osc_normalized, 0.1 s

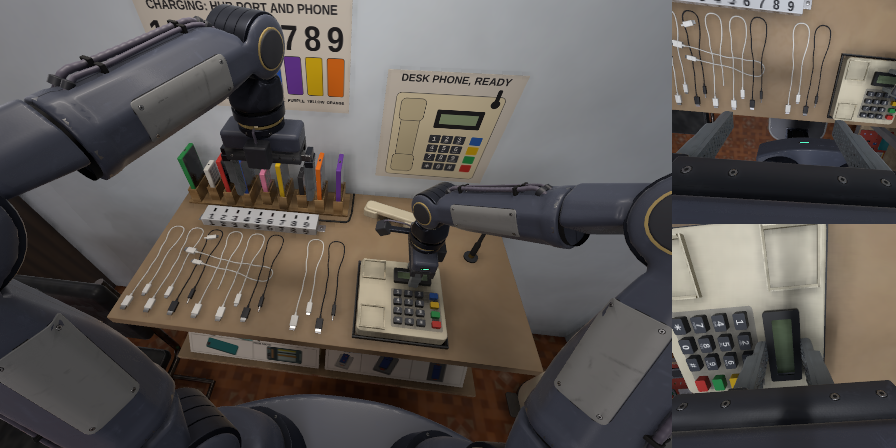R 439 -124 916, 0 0 -100, 100 -1 0, 36. L 417 157 1167, 0 0 -100, 0 -100 0, 110. Base. Camera 50 9 1511, 66 8 -75, 12 -99 0

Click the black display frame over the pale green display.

[-0.001, 0.000, -0.027, 0.000, 0.000, 0.000, 1.00, 0.000, 0.000, 0.000, 0.000, 0.000, 0.000, -1.00, 0.000, 0.000, 0.000]
